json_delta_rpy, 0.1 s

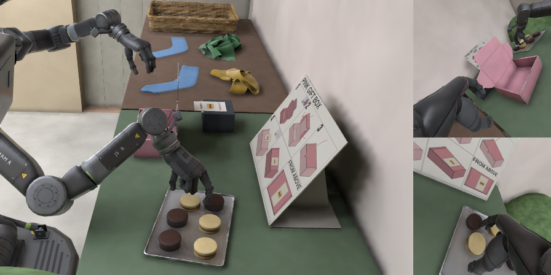R 640 -326 48, 0 0 -100, 85 -53 0, 86, tips 15 -3 124, 24 97 126, 6 97 125, -10 40 66, -21 39 60. L 525 241 172, 27 -22 -94, -73 59 -34, 52, tips 15 -13 124, 24 -80 125, 7 -80 125, -10 -40 66, -21 -39 60. Base. Camera 517 -1250 760, 15 85 -50, 99 -14 6

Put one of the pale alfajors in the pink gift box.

{"right": {"position": {"x": 0.2, "y": -0.9, "z": -0.2}, "rotation": {"roll": 0.4, "pitch": 0.2, "yaw": -1.6}}}
